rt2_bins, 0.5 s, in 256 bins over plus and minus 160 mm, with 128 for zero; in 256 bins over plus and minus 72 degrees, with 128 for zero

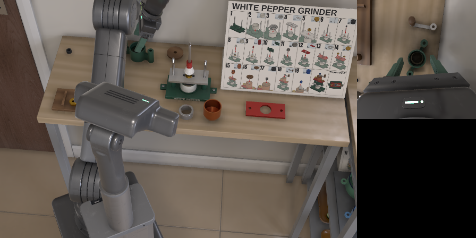R 607 -323 81, 12 35 -93, 94 -33 0, 72. Base. Camera -630 86 1372, 54 -25 -80, -41 -91 1

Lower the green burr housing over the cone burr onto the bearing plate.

0 128 128 114 128 128 128 88 128 128 128
